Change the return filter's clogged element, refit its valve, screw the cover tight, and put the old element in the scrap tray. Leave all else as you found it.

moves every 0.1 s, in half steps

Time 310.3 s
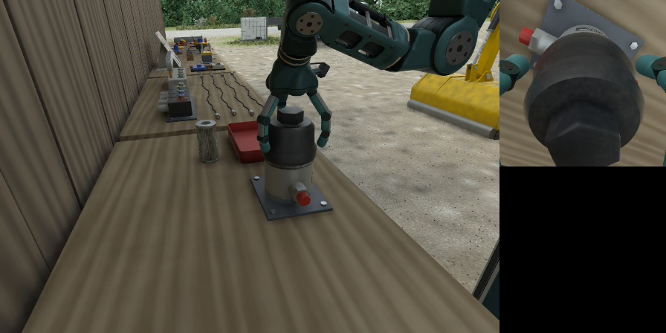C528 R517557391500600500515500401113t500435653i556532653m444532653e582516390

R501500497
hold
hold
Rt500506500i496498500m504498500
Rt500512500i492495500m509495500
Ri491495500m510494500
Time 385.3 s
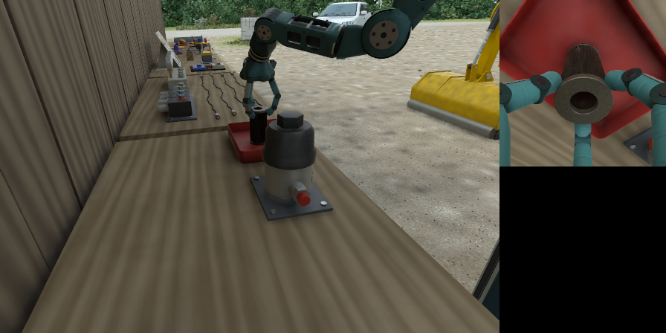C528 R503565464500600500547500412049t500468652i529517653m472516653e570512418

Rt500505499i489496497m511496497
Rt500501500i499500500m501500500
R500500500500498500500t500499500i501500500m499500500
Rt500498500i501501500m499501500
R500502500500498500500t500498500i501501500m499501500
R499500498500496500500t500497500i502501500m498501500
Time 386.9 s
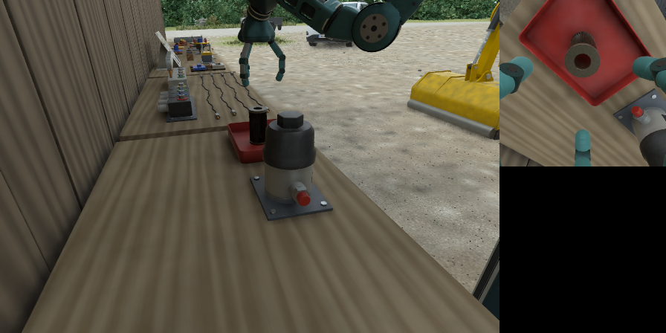C528 R503540464500600500549500413106t500439652i553531652m447531652e566509420

hold
hold
hold
hold
hold
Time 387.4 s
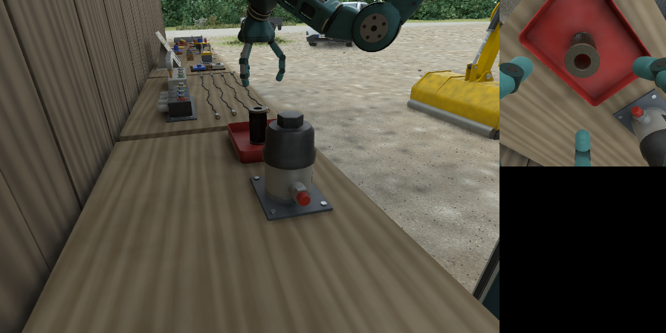C528 R503540464500600500549500413106t500439652i553531652m447531652e566509420

hold
hold
hold
hold
hold
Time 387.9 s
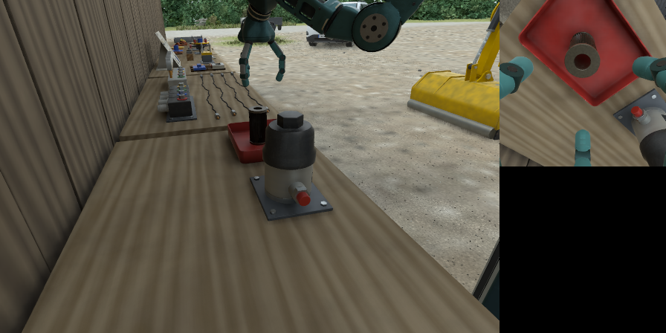C528 R503540464500600500549500413106t500439652i553531652m447531652e566509420

done
